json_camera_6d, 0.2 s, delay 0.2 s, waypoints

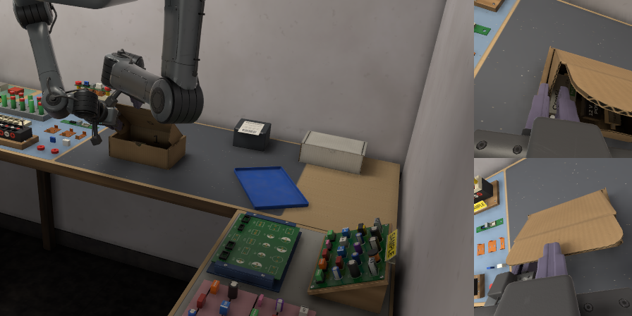R -306 -170 1532, -6 38 92, 89 45 -13, 0. L -398 -108 1625, 19 22 96, 97 11 -22, 14. Base. Camera 736, 9 -90 -42
{"right": {"position": [-0.306, -0.170, 1.532], "rotation": [0.460, -0.811, 0.362, 0.886, 0.446, -0.127], "gripper": 0.000}, "left": {"position": [-0.398, -0.108, 1.625], "rotation": [0.156, -0.969, 0.193, 0.970, 0.113, -0.217], "gripper": 0.014}, "base": [0.000, 0.000, 0.000]}

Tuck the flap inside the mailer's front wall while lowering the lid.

{"right": {"position": [-0.306, -0.169, 1.532], "rotation": [0.461, -0.811, 0.361, 0.885, 0.448, -0.125], "gripper": 0.000}, "left": {"position": [-0.454, -0.138, 1.622], "rotation": [0.443, -0.876, 0.190, 0.864, 0.361, -0.350], "gripper": 0.014}, "base": [0.000, 0.000, 0.000]}
